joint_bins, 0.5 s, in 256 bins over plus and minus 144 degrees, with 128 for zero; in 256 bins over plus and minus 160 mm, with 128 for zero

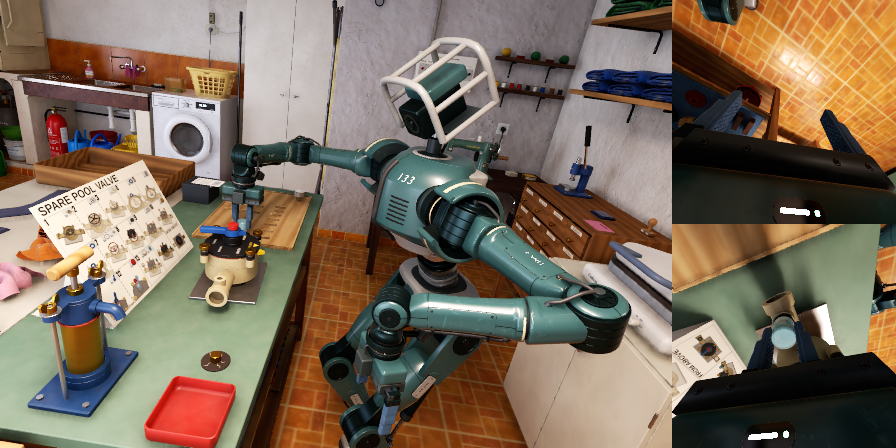R joints 84 47 -80 98 -93 96 164, 482 -227 937, 0 0 -100, -91 41 0, 29. L joints 102 100 -117 129 -101 80 -149, 281 403 853, 0 0 -100, 0 100 0, 110. Torso joints 360. Base. Camera 571 916 1437, -29 -88 -38, -96 27 12

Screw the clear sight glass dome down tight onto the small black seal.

128 128 128 128 128 128 112 102 128 128 128 128 128 128 128 255 128 128 128 128
